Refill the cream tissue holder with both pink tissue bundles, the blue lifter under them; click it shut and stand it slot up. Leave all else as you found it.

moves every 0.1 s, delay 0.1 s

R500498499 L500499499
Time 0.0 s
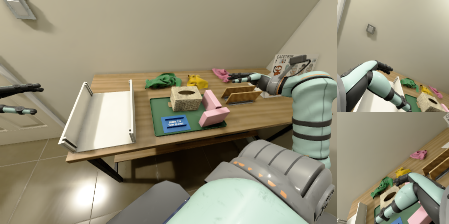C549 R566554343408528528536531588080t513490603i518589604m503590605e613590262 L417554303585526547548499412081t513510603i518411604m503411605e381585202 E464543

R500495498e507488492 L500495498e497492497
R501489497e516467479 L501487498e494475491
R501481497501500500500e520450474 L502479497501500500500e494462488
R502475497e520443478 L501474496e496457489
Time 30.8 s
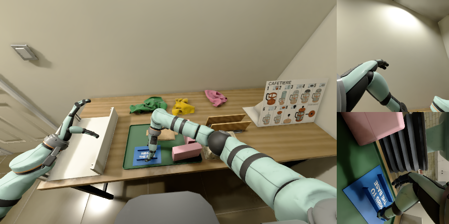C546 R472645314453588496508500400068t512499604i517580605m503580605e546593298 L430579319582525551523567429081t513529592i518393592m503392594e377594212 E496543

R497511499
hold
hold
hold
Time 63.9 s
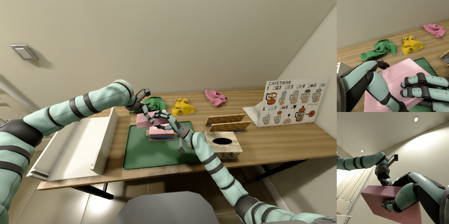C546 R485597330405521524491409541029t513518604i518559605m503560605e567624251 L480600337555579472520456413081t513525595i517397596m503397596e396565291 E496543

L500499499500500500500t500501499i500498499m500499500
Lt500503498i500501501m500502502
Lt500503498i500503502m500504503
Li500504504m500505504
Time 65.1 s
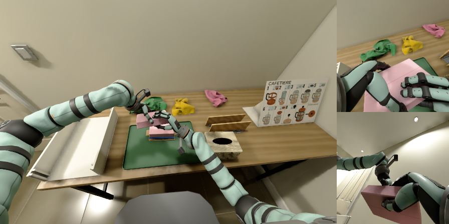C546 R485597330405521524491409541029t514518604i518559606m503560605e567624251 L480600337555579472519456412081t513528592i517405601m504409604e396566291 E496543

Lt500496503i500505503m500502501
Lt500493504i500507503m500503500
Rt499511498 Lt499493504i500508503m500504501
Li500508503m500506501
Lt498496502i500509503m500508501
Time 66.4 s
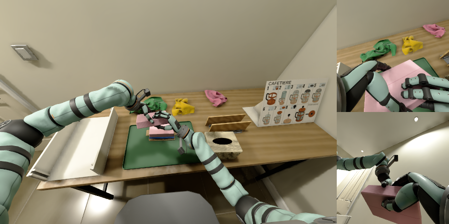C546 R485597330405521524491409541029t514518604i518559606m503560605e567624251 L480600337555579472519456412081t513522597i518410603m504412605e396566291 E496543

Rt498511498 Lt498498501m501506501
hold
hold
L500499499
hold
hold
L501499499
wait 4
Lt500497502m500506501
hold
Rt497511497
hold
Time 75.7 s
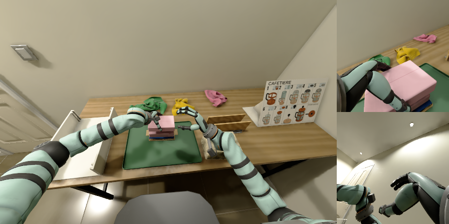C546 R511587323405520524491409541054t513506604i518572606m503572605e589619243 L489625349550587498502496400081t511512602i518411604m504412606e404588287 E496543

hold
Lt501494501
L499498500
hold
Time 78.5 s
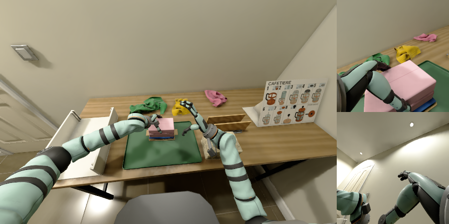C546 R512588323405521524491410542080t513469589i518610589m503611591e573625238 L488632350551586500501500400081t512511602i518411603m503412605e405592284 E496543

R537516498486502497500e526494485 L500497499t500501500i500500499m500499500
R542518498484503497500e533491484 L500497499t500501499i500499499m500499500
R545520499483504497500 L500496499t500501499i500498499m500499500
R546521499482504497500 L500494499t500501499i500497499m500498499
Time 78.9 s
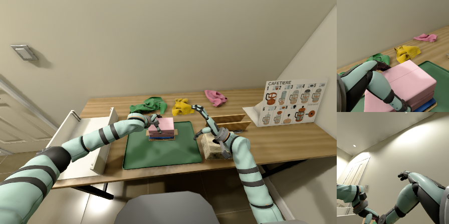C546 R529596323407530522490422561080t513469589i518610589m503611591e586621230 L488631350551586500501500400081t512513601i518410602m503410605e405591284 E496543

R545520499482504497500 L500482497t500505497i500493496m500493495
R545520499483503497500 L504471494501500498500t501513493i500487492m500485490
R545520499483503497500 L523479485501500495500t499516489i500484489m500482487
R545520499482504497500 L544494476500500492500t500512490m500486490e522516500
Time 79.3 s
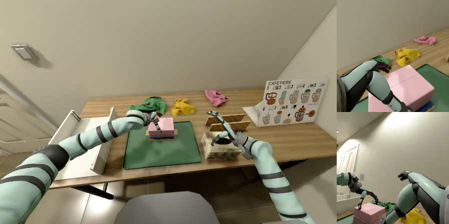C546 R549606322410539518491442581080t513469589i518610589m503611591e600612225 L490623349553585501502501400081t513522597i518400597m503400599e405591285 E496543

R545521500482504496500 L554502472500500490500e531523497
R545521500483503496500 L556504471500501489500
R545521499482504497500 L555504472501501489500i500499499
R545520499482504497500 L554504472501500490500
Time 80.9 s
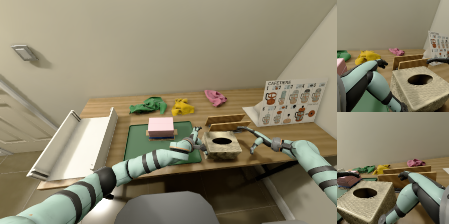C546 R594629321415553500499499600080t513469589i518610589m503611591e619593228 L545627321579561501501500400081t512531589i518390589m503389591e441612273 E496543

R489525499 L507525500
R486519499 L510520500
R484514498500500500500 L512515499e514499500
R484509498 L512511499e512495504
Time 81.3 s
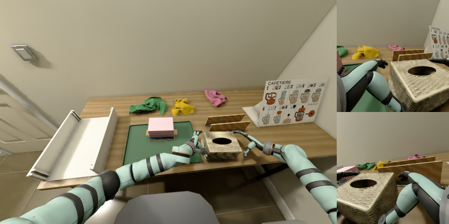C546 R589639321415553499499500600080t513469589i518610589m503611591e615599229 L549638321579561501501500400081t512531589i518390589m503389591e446613271 E496543

R490504498 L507505499
Lt499500500
L501499499
hold
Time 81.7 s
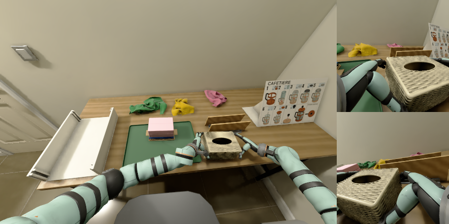C546 R587641321415553499499501600080t512469589i518611589m503611591e614600229 L552641321579561500500500400081t511532589i518390589m503389591e447612272 E496543

Rt501502503m500497502 Lt502497502m500503502
Rt501505505m500495504 Lt502495504m500505504
Lm500505504
Rm500495504 Lm500505504
Rt501502501i500497502m500499500 Lt501495504m501500500
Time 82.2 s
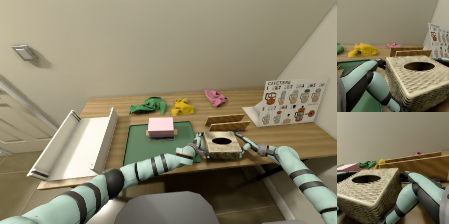C546 R587641321415553499499501600080t512470591i518610589m503607594e614600229 L552641321579561500500500400081t512530590i518390589m503394595e447612272 E496543

Rt501504502i500496503
Rt501505503i500496504m500499500 Lm500500499
Ri500497503m500498501 Lt501498501i500502502m500502501
Lt501496503i500504503m500504502
hold
Li500503502
Lm500502501
hold
R496497499 L501496499
R496483499 L500482499
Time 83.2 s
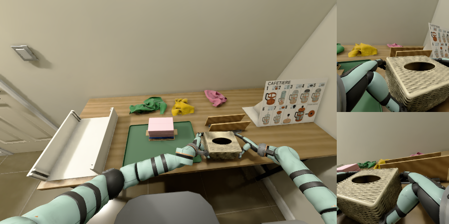C546 R587641321415553499499500600080t512471591i517610590m503607594e614600229 L552640321579562501501500400081t511529591i517391590m503394595e447612272 E496543

R497466499 L500465498
R497453499 L501453498e500492512
R496446500 L499447499e501489515
R486448503 L489448502e495490514
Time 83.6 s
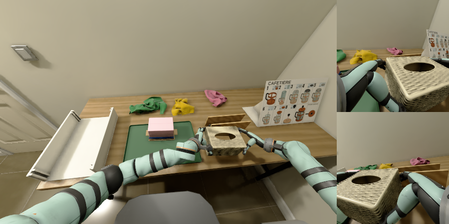C546 R586623321415553499499500600080t511471591i517609590m503607594e621590226 L551623321579561501501500400081t510529591i517391590m503394595e446609276 E496543

R474455507 L478455506e486491512
R461470511 L464471511e473494510
R451485515 L454485514e462495506
R446494516 L449494515e457495503
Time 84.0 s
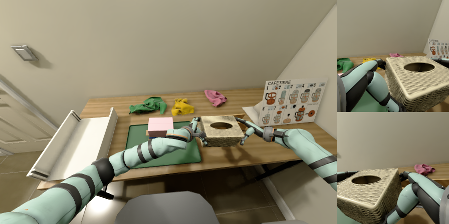C546 R571611327415553499499501600080t510471591i517609590m503607594e624583232 L537610326579561501501500400081t510529591i517391590m503393594e434606281 E496543

R446497516 L449497516t504497502i501501501m500504501e456492500
R447498516500500500500 L450499516e456490499
R447497516 L450499515e456487497
R446498516t504504503 L449499515500499500500e457485496
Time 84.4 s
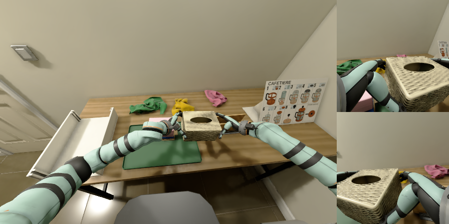C546 R549611334415553498499501600080t510471591i517609590m503607594e623584248 L515610334579561501501500400081t511529591i517390590m503394594e414602280 E496543

R446498516501500500500 L449498515
R446498516 L449499516
R447498516e464531532 L449499516
R447498516500500500500e459530531 L449498516
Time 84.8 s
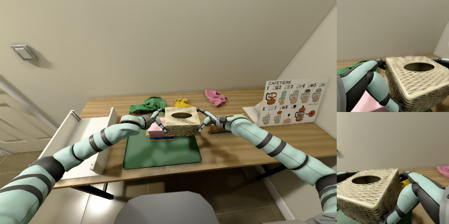C547 R528611342415553498498501600080t511471591i517609590m503607594e612593263 L493610342579561501502500400081t511529591i517390590m503394594e397593277 E496543

R447498516i502498501m500498500 L450498515
R452498514 L455498514
R460498511501500499500 L463498511
R476499506 L479498506t502497502m500503502
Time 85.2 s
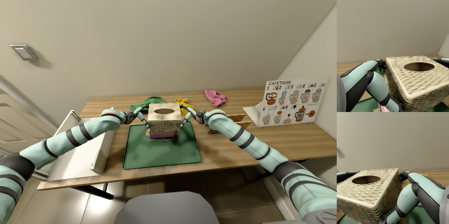C547 R508611349415553497497501600080t512471591i517610590m503607593e597601274 L473611348579561501502500400081t512529591i517390590m503394594e385582273 E496543

R491498501
hold
L503498498
R499500499 L503500498
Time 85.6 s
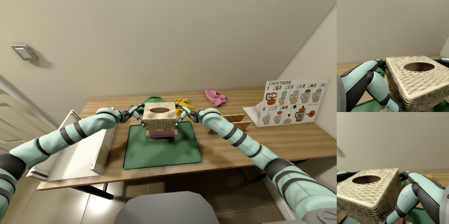C546 R506611350415553497497500600080t512471591i518610590m503607593e595602275 L471610349579561502502500400081t511529591i517390590m503394595e384581273 E496543

R500507500499500500500 L503506498499499500500
R501515499 L504514498
R501522499499500500500 L504521498
R500526499 L503525498
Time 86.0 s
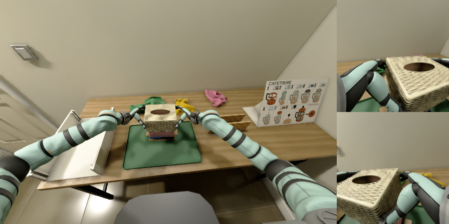C547 R507618350415553496497502600080t512471591i518610590m503607593e595603274 L472617349579561501502499400081t511529591i517390590m503394595e386584273 E496543

R499527498 L503526498500500501500
R499527498 L502527498
R499526498 L502526498
R499524498 L503523498
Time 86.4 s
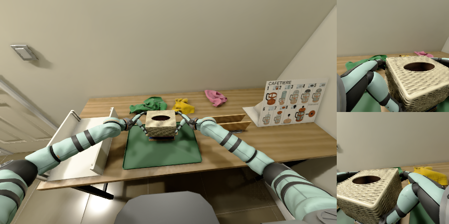C546 R507630350415552496496502600080t512471591i518610590m503607593e593606272 L472629349579562501502499400081t511529591i517390590m503394595e388589272 E496543

R499519499 L502518499
R499515499 L502514499
R499511499 L503510499
R499507499 L502507499
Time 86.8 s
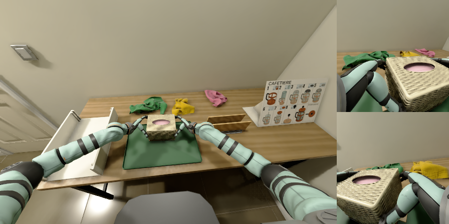C547 R507637350415553496497502600080t512471591i518610590m503607593e592607271 L472636349579562501502499400081t511529591i517390590m503394595e390592271 E496543

R498503499t502504503i500498502m500497502 L502503498
hold
L502499499
hold
Rt501503502m500498501 Lt502497502i501501501
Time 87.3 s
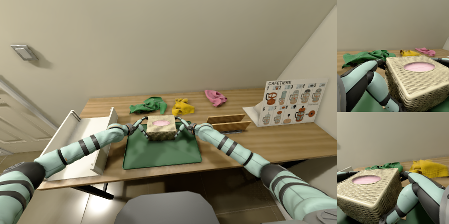C546 R507638350415553496497502600080t511471591i517610589m503608593e592607272 L472637349579562501502499400081t511530590i517390589m503394595e391592272 E496543

Rt500501500i500499500m500499500 Lt501499500i500501500m500501500
Rt500500499i500501500m500501500 Lt500501500i499500500m500499500
Rt500499499i500501500m500502499 Lt500501499i499500500m500498499
R500498499i500500501m500501499 L501498499t501501499i500500501m500498499
R506494500t501500500i500498501 L495493499i501501501
R512487500501500499500 L490486499501500500500t501501499
R511476500504498497500t501499499m500502498 L490476499503502499500t501500499m500498497
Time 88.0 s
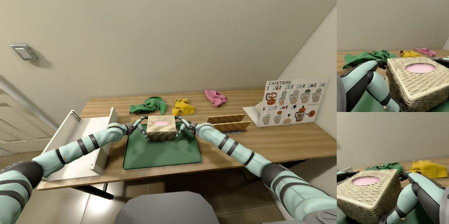C547 R509636350415553496497501600080t511470590i517610590m503609592e594606271 L470635349579562502502500400081t511531589i517391590m503392594e389590271 E496543

R507467500506497496500i501500500 L492469499505504499500t501500500
R504464501507496495500 L494467499507504499500i500499500e487473506
R502468500506496495500t501499500 L495470499506504499500t501500500e489474505
R501480500504498497500m501500500 L497482499e494483504
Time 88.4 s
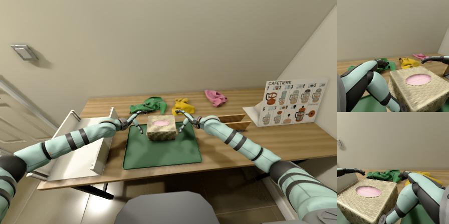C546 R511622351420560497491493599080t512469589i518610590m503611591e599600274 L467622350580560502496508400081t512531589i517390590m503390591e383580273 E496543

L500493499501501500500e499493503
L501498499
hold
Rt500503502i500497502m500497502 Lt500497503i500505503m500502502
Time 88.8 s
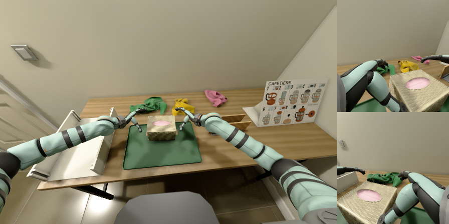C546 R512621351420560498491491599080t513469589i518610590m504611591e599600274 L467621350580560502496509401081t513531589i517390590m503390591e382578273 E496543

R498498498t500508507i500491507m500492507 L503498499t500492508i500510508m500508507
R496498498500500499500t500511509i500488509m500488509 L505498499500500501500t500489509i500513509m500511509
R495498499500500498500t500510507i500489509m500488509 L507498498500500502500t500490507i501513508m500512508
R494498499500500497500t500507504i500488508m500488508 L507498499500500503500i500514508m500513508
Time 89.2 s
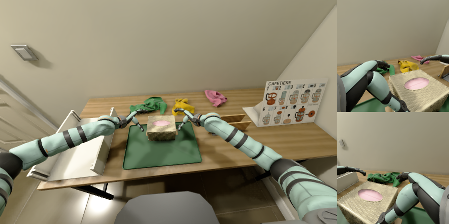C546 R510621351421561498491492599080t513478597i518600598m504600599e598600275 L468621350579561502495509401081t513522597i517403599m503400599e383580273 E496543

R493499498500500497500t500504502i500487507m500488506 L507499499500500503500t500496502i500511506m500512506
R493499498501500497500t500504502i500490504m500489503 L508499499500500503500t500496503i500505503m500511504
R494500499501500497500t500505503i500493503m500495502 L506500499500500503500t500495503i500505502m500505502
R495501499500500498500t500507504m500497501 L505501499500500502500t500494504m500503501
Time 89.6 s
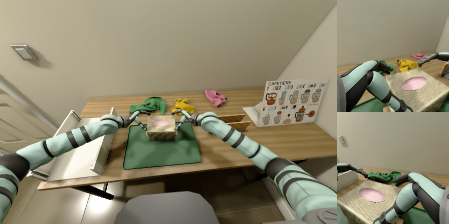C546 R507621350424565498490492599080t513484601i518586605m504587605e595602276 L471621350576565502495509400081t513516601i518412605m503413605e385583274 E496543

R497502498500500498500t500507503 L504502499500500502500t500492503
R498502499500500498500t500506503 L503502499501500502500
R499503499t500506502i500498501m500499500 L502503499t500493503i500503501m500502500
R500504499t500517503i500489502m500494500 L501505499t500482503i500512502m500507500
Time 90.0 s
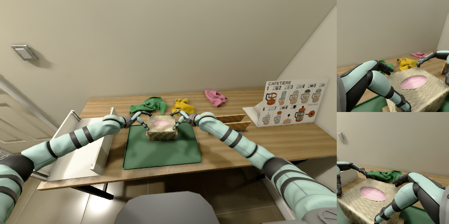C546 R506623350426567498490492599080t513492604i518585606m504586606e594602276 L472623350575567502495509401080t513508604i517415606m503414606e387585274 E496543

R500506498t500501501i500501500m500499500 L501506498t500495501i500501500m500501499
R500506498i500504499 L500506498t500504499i500496499m500498500
R500508499t499493499m499502500 L500508499t498508498
R499509500t497493498 L501509500t496510498m499497500
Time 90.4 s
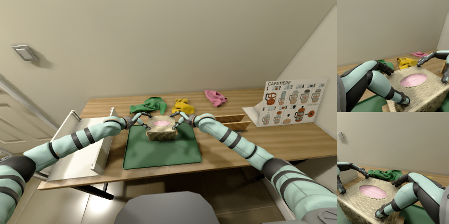C546 R506625351425567498490491599075t517497605i518584606m506585605e594603277 L472625350575566503495510401074t517502606i518415606m505416605e387586275 E496543

R499509500t495494498 L501509500t494509498m498497500
Rt493494498m497501500 Lt492508497
Rt492494498 Lt491507497
Rt490494498 Lt489507497
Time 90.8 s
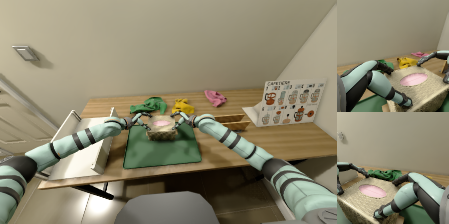C546 R507626352425566498490491599077t518495605i518585606m507585605e593603277 L472625351575566503495510401078t518506604i518414605m506415605e388586275 E496543

R498506500t489492496i500502499m495504500 L501505500t488509496i500498499m496495500
R498501499t488485494i500508497m495511499 L501500500t487515494i500493497m495488498
R499495499t488482490i500510495m494515496 L500495500t487518491i500490496m495484496
R502489501t489483490m494514495 L497489500t488516490m496486495
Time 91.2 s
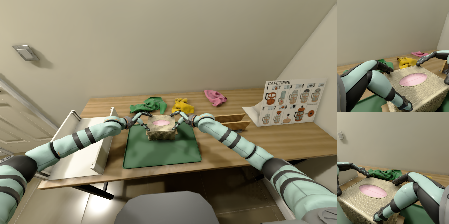C546 R506625351426567498490492599080t513486602i518590604m503594604e593603276 L472624350575567502495509401081t512516601i517411604m502405603e387586274 E496543

R507482499500500501500t492488491m497506497 L492482498500501499500t492511492m500496498
R519474497500500503500t500501500m502499500 L482474496500501497500t503497501i500497498m502503500
R529471498500500505500t504506504m503496501 L472471496500500495500t507492505
R532475500500500505500t505507504m503496501 L470475496500501495500t507492505
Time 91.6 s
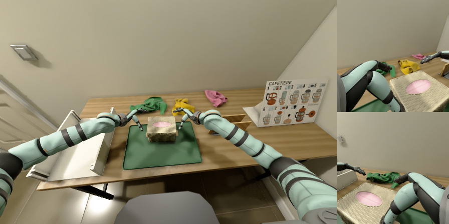C546 R514615350423564498491492599080t507479598i518592603m502598601e601597275 L465615349577563502495509401081t508521598i517407603m503403601e380575273 E496543

R532482501500500504500t506504502i500503498 L469482498500500496500e483461496
R532485501500499504500i500503498 L467485500500499497500t502498501
R531485501500499504500i500503498 L470485498500500497500
R528485500500500504500t501501500 L473485497501501496500
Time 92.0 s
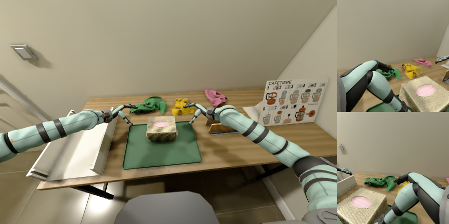C547 R528608351419559498491491599080t513483600i517592603m504596602e612588271 L451608349580559502496509401081t512517600i517408603m503404601e373567266 E496543

R518491499 L482490497
R506496499 L494495497500500498500
L500498499
hold
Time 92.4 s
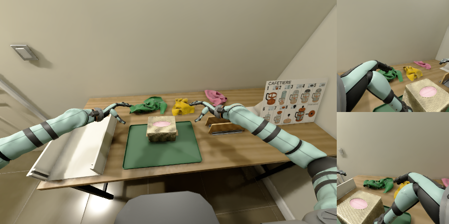C546 R532605351418557498491491599080t513484600i517592603m504596602e615585270 L446605349582557502496510401081t513517600i517408603m503404601e372570263 E496543

hold
hold
hold
L501500498
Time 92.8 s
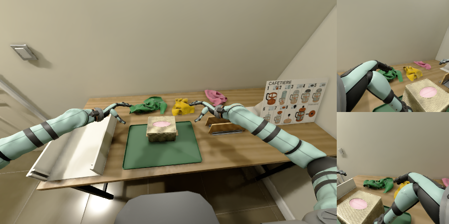C547 R532605351418557498491491599080t513484600i517592603m504596602e615585270 L446605349582557502496510401081t513517600i517408603m503404601e372570263 E496543

hold
hold
hold
hold
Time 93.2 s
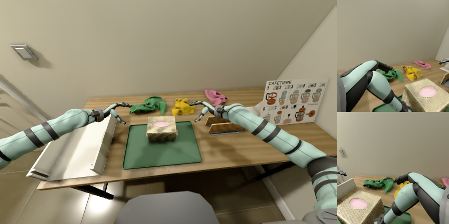C547 R532606351418557498491491599080t513484600i517592603m504596602e615585270 L446606349582557502496510401081t513517600i517408603m503404601e372570263 E496543

hold
hold
hold
Ri500503498
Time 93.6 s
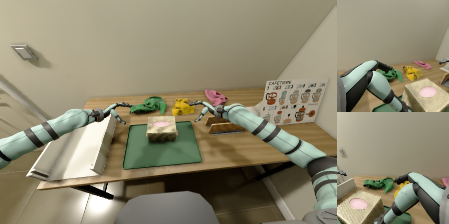C547 R532606351418557498491491599080t513484600i517592603m504596602e615585270 L446606349582557502496510401081t513517600i517408603m503404601e372570263 E496543

Ri500503498
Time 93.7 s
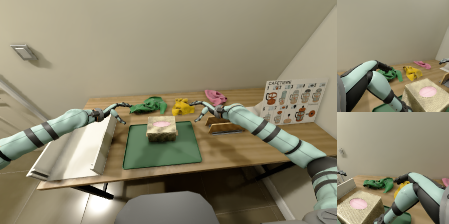C547 R532606351418557498491491599080t513484600i517592603m504596602e615585270 L446606349582557502496510401081t513517600i517408603m503404601e372570263 E496543

Ri500503498
hold
hold
hold
hold
hold
hold
hold
hold
hold
hold
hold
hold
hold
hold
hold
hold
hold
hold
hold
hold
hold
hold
Ri500503498
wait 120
done
